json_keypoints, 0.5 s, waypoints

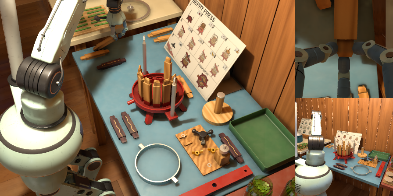R 397 437 74, 0 1 -100, 70 71 1, 16, tips 0 -18 146, 17 12 147, -9 5 143. Base. Camera -53 -915 1136, 28 62 -73, 91 -42 -1
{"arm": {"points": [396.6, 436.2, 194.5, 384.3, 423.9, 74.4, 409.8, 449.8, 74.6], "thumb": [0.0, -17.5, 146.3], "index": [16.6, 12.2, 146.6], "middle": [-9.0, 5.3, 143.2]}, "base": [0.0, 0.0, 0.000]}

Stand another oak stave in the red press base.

{"arm": {"points": [396.9, 436.4, 259.5, 389.9, 429.4, 139.5, 404.2, 444.3, 139.5], "thumb": [0.0, -10.4, 143.3], "index": [10.0, 1.7, 141.6], "middle": [-7.7, 4.7, 142.5]}, "base": [0.3, -0.3, -0.001]}
